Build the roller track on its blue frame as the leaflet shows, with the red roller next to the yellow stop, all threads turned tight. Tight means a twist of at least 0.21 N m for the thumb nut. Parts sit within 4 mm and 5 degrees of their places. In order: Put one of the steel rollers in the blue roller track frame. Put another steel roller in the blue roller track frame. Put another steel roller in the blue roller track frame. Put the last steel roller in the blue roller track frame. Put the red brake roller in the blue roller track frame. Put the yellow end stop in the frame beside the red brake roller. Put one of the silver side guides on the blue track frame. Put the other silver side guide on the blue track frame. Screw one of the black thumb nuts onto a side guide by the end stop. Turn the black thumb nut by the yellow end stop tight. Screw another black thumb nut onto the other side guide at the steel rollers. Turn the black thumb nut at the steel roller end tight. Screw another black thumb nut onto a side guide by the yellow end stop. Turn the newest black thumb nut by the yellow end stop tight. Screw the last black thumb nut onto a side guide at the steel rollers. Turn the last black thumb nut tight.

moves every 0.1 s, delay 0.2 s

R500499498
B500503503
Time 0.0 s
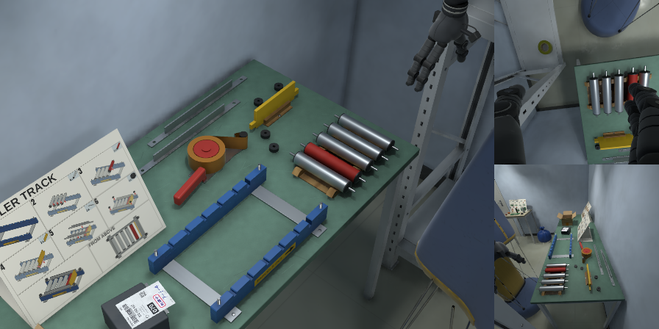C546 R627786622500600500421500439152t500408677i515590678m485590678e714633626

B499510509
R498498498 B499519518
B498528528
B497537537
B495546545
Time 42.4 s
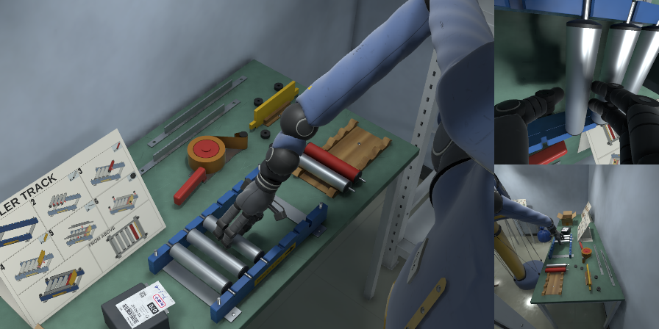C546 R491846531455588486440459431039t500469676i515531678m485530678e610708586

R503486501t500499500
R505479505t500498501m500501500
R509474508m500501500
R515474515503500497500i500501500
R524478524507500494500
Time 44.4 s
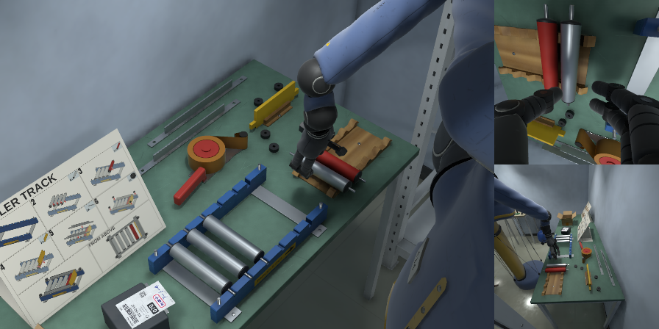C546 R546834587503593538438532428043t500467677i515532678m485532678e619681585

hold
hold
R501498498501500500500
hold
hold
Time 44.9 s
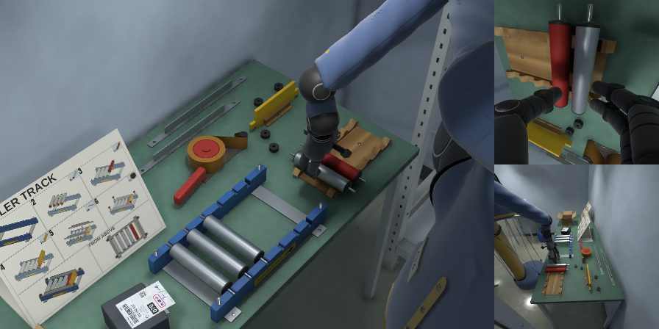C546 R550839591507591541439536429043t500467677i515532678m485532678e618684586

R500507499
R499516499500501500500
R501522500
R502522501
R504519502
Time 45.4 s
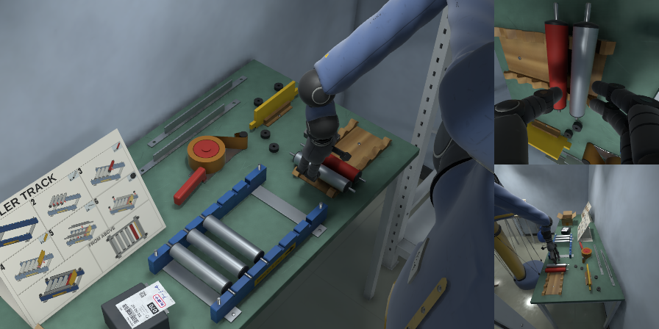C546 R550843591507591541439537430043t500467677i515532678m485532678e617688586

R504513502t500502500i500497500m500498500
R503506501t500504499m500497499
R502500500500500500500t500509498i500493499m500493499
Rt500513497i500491498m500490498
Rt500499501i500501500m500501501
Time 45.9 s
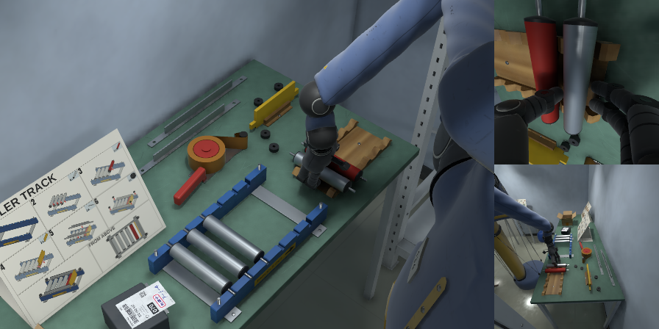C546 R551852593507591541439537430039t500469676i515531678m485531678e616693586

Rt500502500i500497500m500498500
Rt500513495i500489497m500490497
Rt500525490i500481494m500481494
Rt500528489i500479493m500479493
Rt500527489i500478493
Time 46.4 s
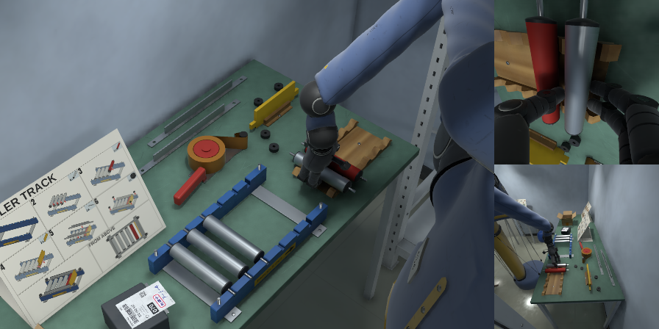C546 R551852593508591541439537430033t500472676i515528678m485527678e616693586

Rm500479493
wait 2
R501491498
R501482498
R500469499
R499460497498500501500e512470497
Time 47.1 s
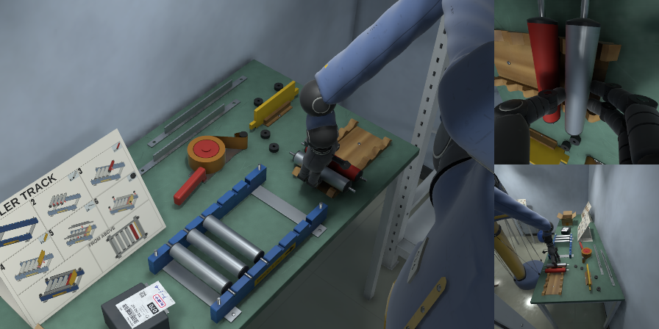C546 R551850593507591541439537430031t500474675i515527678m485527677e616692586

R492455490494500505500
R484455481490500508500
R475465472488500510500
R467478466487500511500
R463489462487500511500
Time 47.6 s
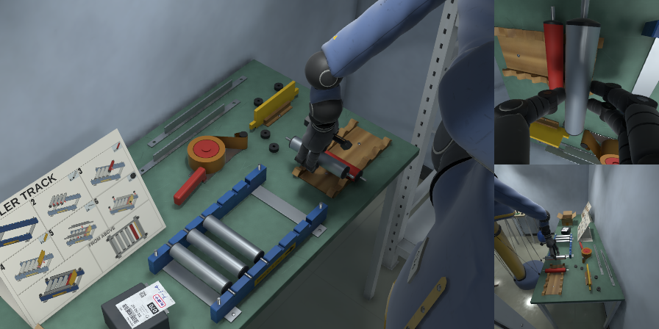C546 R546830587500595533436525427031t500474675i515527678m485527677e622675584

R462496461487500511500
R463498460486500512500
R463498461486500512500
R464498461487500512500
R463499460487499512500
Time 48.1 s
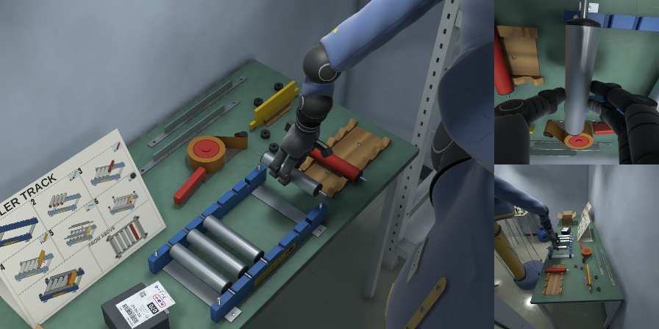C546 R526827567480598510434495425031t500474675i515527678m485527677e624673584

R463502459486499512500
R464506461486500512500
R470515468489500510500
R477522476493500507500
R488523485496500504500
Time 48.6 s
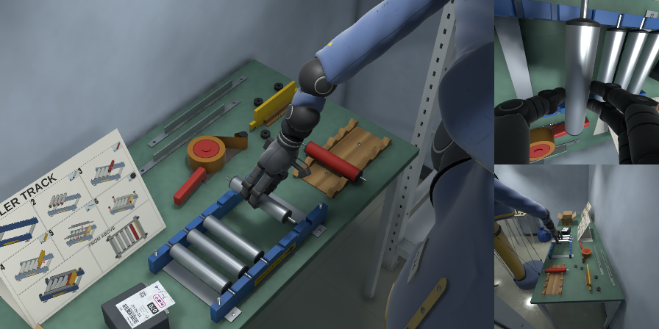C546 R506829547462592488438465429031t500474675i515527678m485527677e621681585

R496518493
R500510498
hold
hold
hold
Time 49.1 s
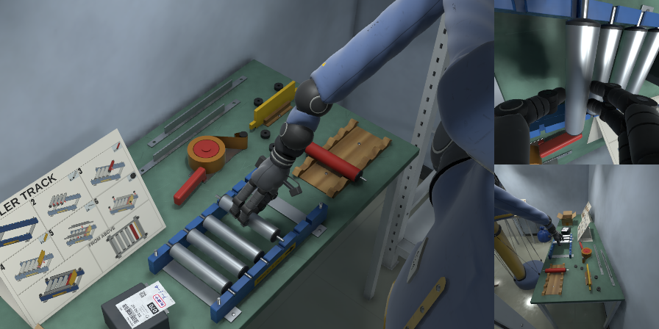C546 R501839542457589484440459431031t500474675i515527678m485527677e617691586

hold
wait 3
R500504498
R500509498
R501510499
R501507500
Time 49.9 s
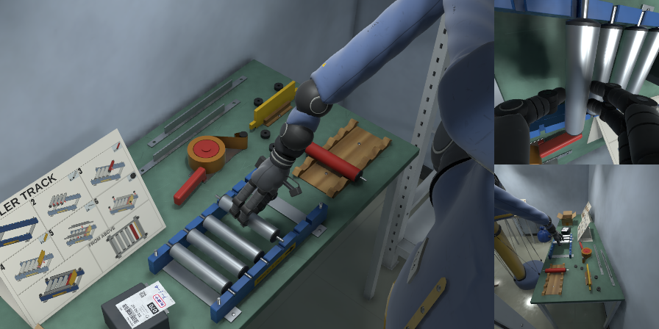C546 R501840542457589484440459431031t500474675i515527678m485527677e616692586

R501505499
R501505498
R501504498
R501504499
hold
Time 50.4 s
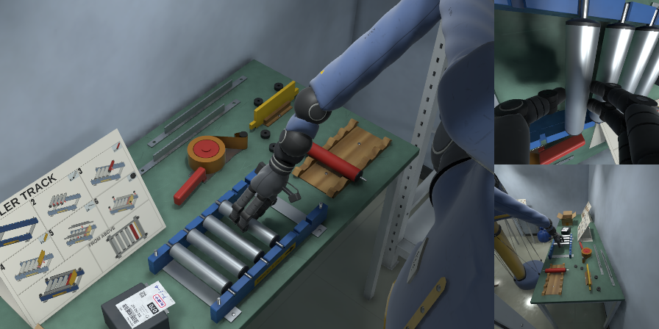C546 R501845542457589484440459431031t500474675i515527678m485527677e615696586

hold
hold
R501500499t500520493i500483495m500484495
Rt500507498i500494499m500494499
Rt500499500i500501500m500501500
Rt500498500i500502500m500502500
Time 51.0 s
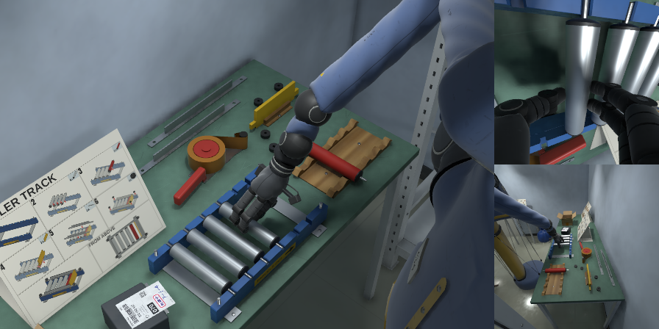C546 R501846542457589484440459431031t500473675i515528678m485527677e615697586

Rt500497500i500503500m500503500
Rt500497500
hold
Rt500499500
R501497499
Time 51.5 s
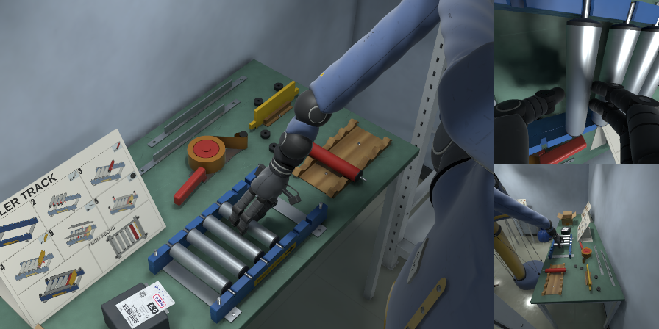C546 R501846542457589484440459431039t500470676i515531678m485531678e614697586

R502491500
R503483502
R506477505t500499501m500501500
R510475509t500498501i500501500
R518477518501500501500
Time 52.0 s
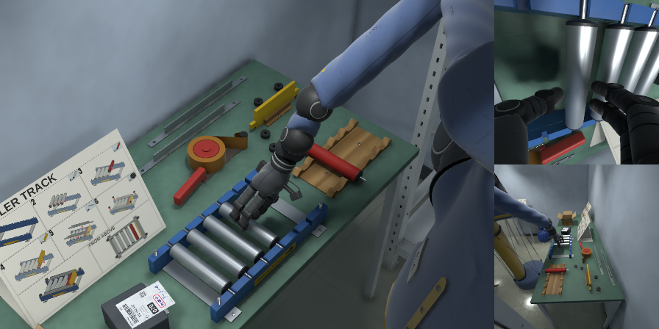C546 R502842543457589484440459431039t500469676i515531678m485531678e616694586

R527480526503501502500t500498500
R533486531504501502500
R536491535505502503500
R537496536505502503500e514471493
R537498537505502503500
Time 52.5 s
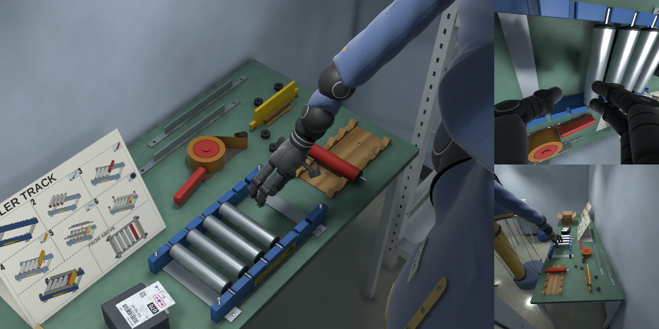C546 R514832556455589489440461430043t500466676i515532678m485532678e623676584

R537499536505502503500
R538499536506502503500
R537499536506503503500
R538498536506503503500
R538499536505502503500
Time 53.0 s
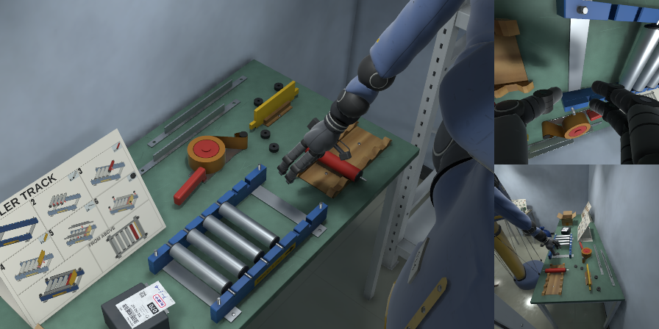C546 R534832576450587499440464429043t500466676i515532678m485532678e628661581

R537499536505502503500
R537501537506502503500
R537503535506502502500
R533508531505502502500
R526513524504502502500
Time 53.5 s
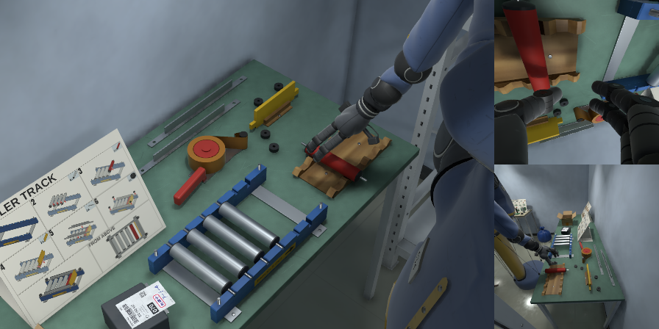C546 R553833596447584509439468428043t500466676i515532678m485532678e630654578

R514516512
R504515502
R499509498
hold
hold
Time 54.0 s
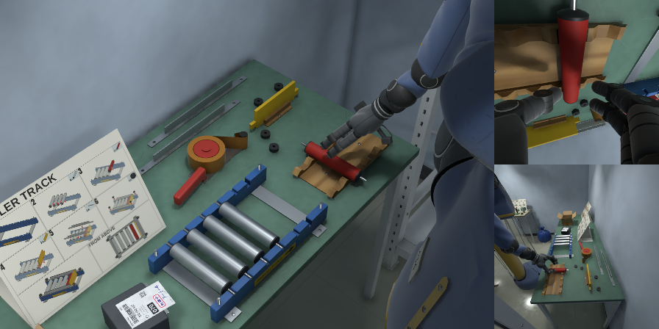C546 R562840604445583513438470428043t500466676i515532678m485532678e629660580

hold
R501506500
R501514501
R500520500
R499521498
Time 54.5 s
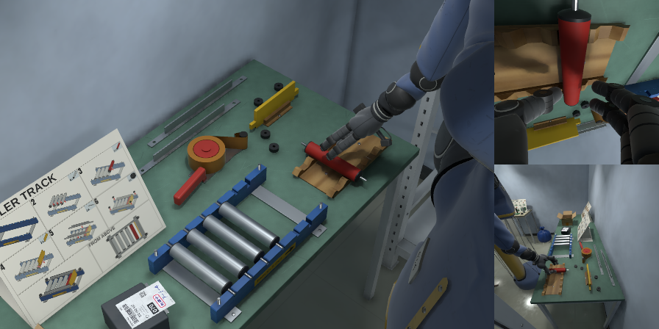C546 R562843605445583513438470428043t500466676i515532678m485532678e629662581

R499518496
R499512496
R500505497
hold
hold
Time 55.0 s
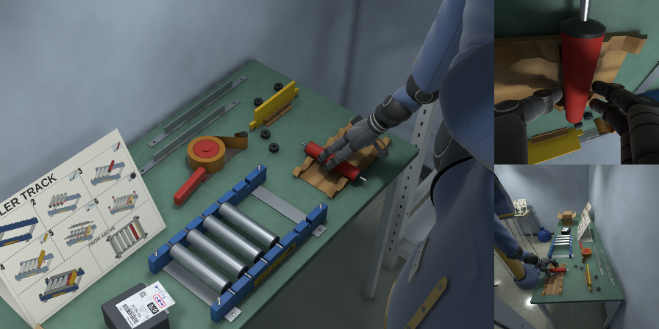C546 R561852604445583513438470428043t500466676i515532678m485532678e627672583

Rt500503500i500497500m500498500
Rt500504499i500496499m500497499
Rt500502500i500498500m500498500
Rt500504499i500496499m500496499
Rt500502501i500497500m500498501
Rt500509501i500495500m500496501
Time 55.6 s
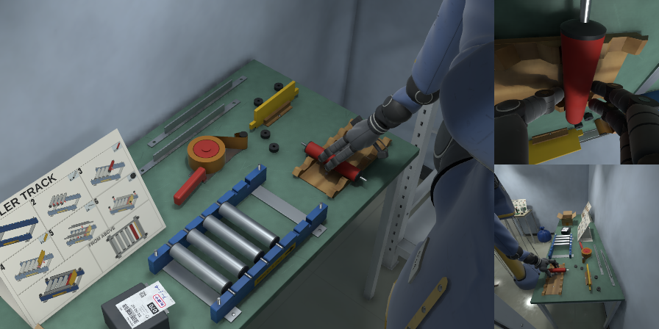C546 R561852604445583513438470428037t500469676i515529678m485529678e627672583

Rt500498501i500500501m500496501
Ri500501500m500499500
Rt500511496i500491497m500492497
Rt500524491i500483494m500484494
Rt500531487i500477492m500478492
Rt500529488m500478492
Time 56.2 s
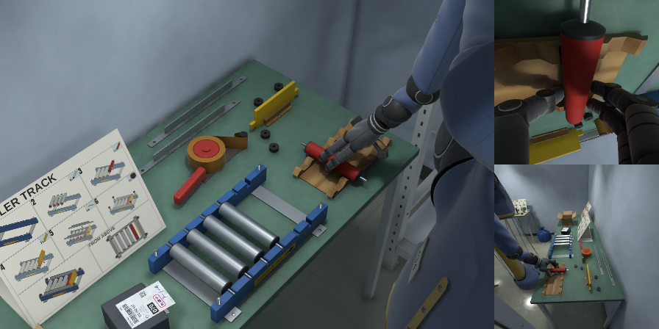C546 R561852604445583513438470428034t500470677i515527678m485526678e627672583

hold
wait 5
R501490499
R501481498
R500468498
R499459496
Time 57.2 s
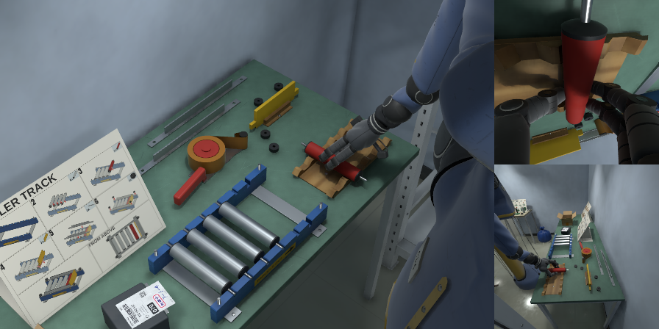C546 R561851604445583513438470428030t500473676i515526678m485525678e627671583

R491454490499500501500e511467490
R482457480498500502500
R472468470498500502500
R467480464498499502500
R462490460497499502500
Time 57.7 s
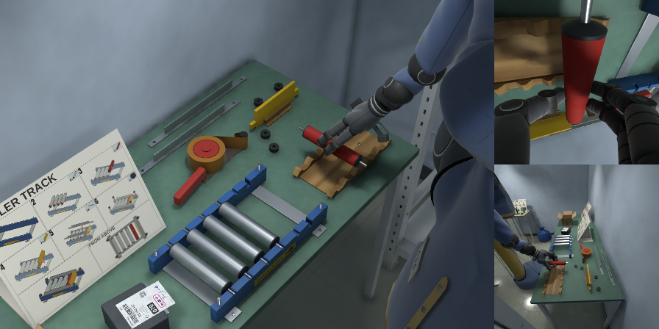C546 R557832600444582513438469428030t500473676i515526678m485525678e631654578

R461495459497500502500
R461498458498500502500
R462498458498499502500
R463498459498499502500
R463499459497500502500
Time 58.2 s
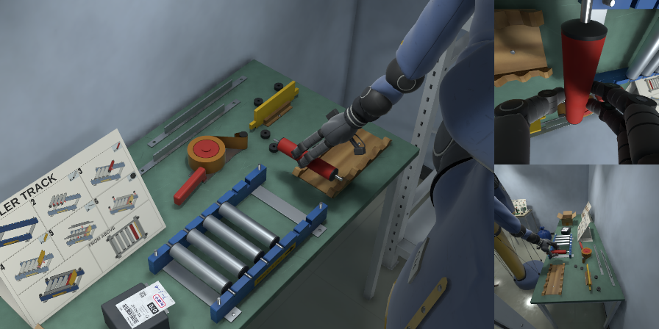C546 R538827580442581510439464429030t500473676i515526678m485525678e631656579

R463501459497500502500
R464506461498500502500
R471515467
R479523475499500501500
R489523486
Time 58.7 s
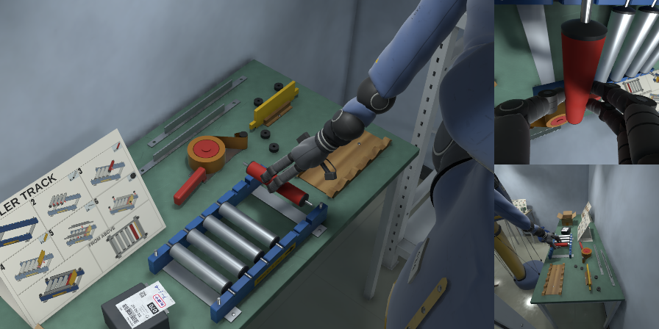C546 R517829559439579506440460431030t500473676i515526678m485525678e626670583

R497518494
R501508498
hold
hold
hold
